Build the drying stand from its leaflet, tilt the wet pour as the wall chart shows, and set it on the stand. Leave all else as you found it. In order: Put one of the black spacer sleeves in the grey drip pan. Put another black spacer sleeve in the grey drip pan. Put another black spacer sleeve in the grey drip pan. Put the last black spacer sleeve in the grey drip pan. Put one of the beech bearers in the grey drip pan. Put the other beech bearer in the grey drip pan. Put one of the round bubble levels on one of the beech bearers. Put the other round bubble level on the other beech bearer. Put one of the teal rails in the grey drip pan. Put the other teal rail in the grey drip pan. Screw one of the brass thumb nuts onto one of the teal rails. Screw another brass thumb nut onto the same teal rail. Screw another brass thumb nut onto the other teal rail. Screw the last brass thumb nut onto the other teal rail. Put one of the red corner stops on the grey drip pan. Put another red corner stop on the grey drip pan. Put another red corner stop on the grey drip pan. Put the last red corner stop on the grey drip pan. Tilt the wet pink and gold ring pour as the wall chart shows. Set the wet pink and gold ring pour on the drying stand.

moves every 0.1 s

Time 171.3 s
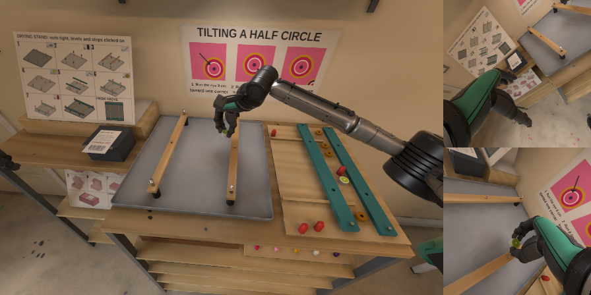C543 R506590371500600500442500582019t515531624i524563625m507565625r490543556l478542551e593556306 L400567298500600500491500400096t515512623i521394624m504394625r487393622l472396602e383521191 E485538

R443499504501501500500
R443500505
R444500505
R444500505e450496512
R447502504e452494509
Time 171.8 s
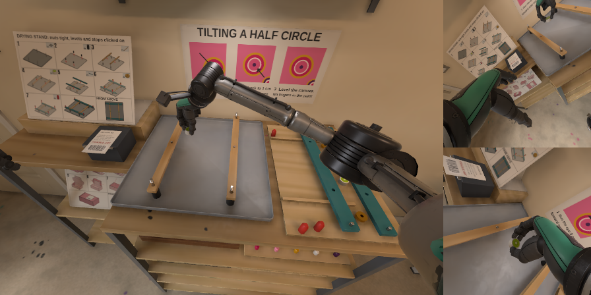C543 R476590374501600500443501582019t515531624i524563625m507565625r490543556l478542551e567557315 L400567298500600500491500400096t515512623i521394624m504394625r487393622l472396602e383521191 E485538

R452505504
R465513503
R478519503
R491521502
R498517500
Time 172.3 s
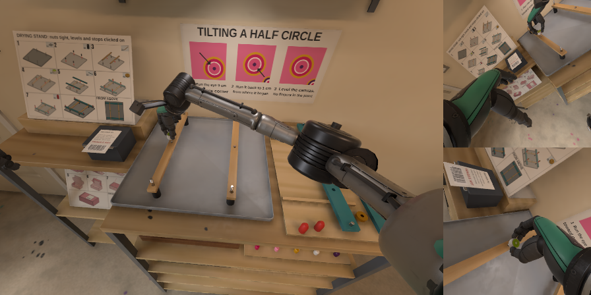C543 R462597375501600500443500582019t515531624i524563625m507565625r490543556l478542551e551557315 L400566298500600500491500400096t515512623i521394624m504394625r487393622l472396602e383521191 E485538

R501510500
hold
hold
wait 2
R500501500
R500504499
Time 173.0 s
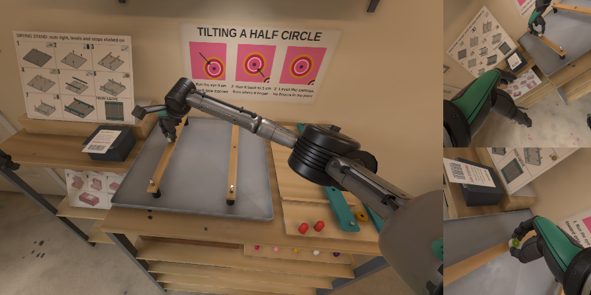C543 R462600375500600501443500582019t515531624i524563625m507565625r490543556l478542551e551558314 L400566298500600500491500400096t515512623i521394624m504394625r487393622l472396602e383521191 E485538

R499505499
hold
R500501500
R500501500t502516495m499490495
R500502499
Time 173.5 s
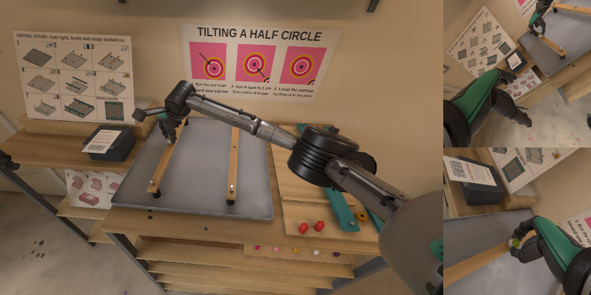C543 R462602375500600501443500582019t515531624i524563625m507565625r490543556l478542551e551559314 L400566298500600500491500400096t515512623i521394624m504394625r487393622l472396602e383521191 E485538

hold
R501501499
R501501499
R501502500
hold
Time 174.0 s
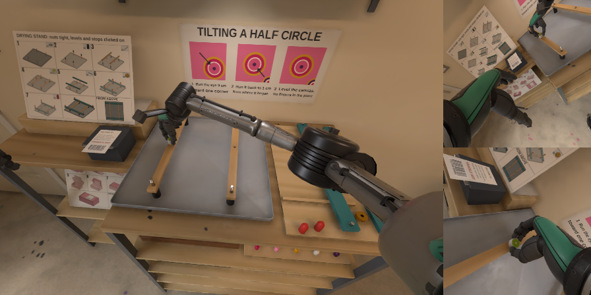C543 R462603375500600501443500582019t515530624i524563625m506565624r490543556l478542551e551559314 L400566298500600500491500400096t515512623i521394624m504394625r487393622l472396602e383521191 E485538

R501501500
R500501500
Rm500491497
R500501500
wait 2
R500503500t502526490i498488496m499486494r500500501l501500501
R500505500t504535484i497483494m499482492
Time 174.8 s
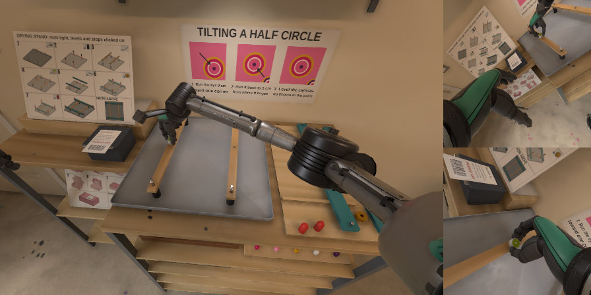C543 R462603375500600501443499582018t515531624i524563625m506565624r490543556l478542551e551560314 L400566298500600500491500400096t515512623i521394624m504394625r487393622l472396602e383521191 E485538

R500507500t504536483
R501508500t504536483i497483494m500482492r500500499
R501509501l500500499
R500510501m499481491
R500511500
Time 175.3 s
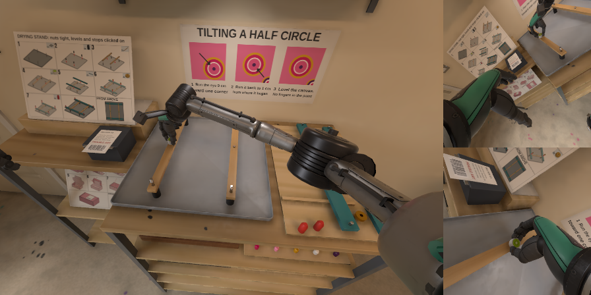C543 R462603375500600501443499582017t515531624i524562625m506565624r490543556l478542551e551560314 L400566298500600500491500400096t515512623i521394624m504394625r487393622l472396602e383521192 E485538

hold
R501510501
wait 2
R501505501
R501500501t503528489i498487495m501486494
R501500501t501510497i499495498m500495498
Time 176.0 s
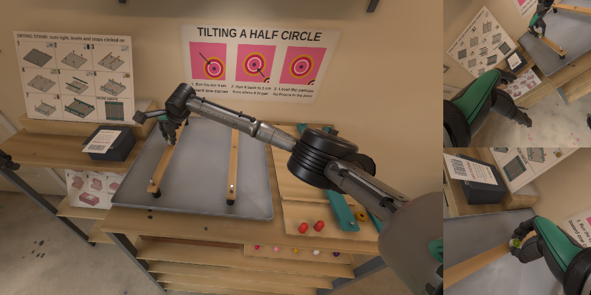C543 R462603375500600501443500582017t514531624i524562625m505565624r490543556l478542551e551560314 L400566298500600500491500400096t515512623i521394624m504394625r487393622l472396602e383521191 E485538

Rt500499500i500501500m499500500
Rt500499500i500501500m499501500
Rt500499500i500501500m500502500
Rt500499500i500502500m500502500
Rt500493500i500505500m500506500r500499501l500499501
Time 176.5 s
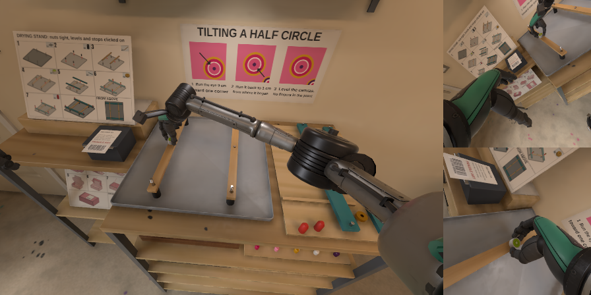C543 R462603375500600501443500582024t514528624i524566625m504568624r490543556l478542551e551560314 L400566298500600500491500400096t515512623i521394624m504394625r487393622l472396602e383521191 E485538

Rt500490500i499509500m501508500r500499502
R500499500t501493500m502505500r500498506l500499504
Ri500503501m502501501r500499504l501499503
R500497500t501503501i500498501r500499508l501498507
R500486500t500502500i500501500m500501500
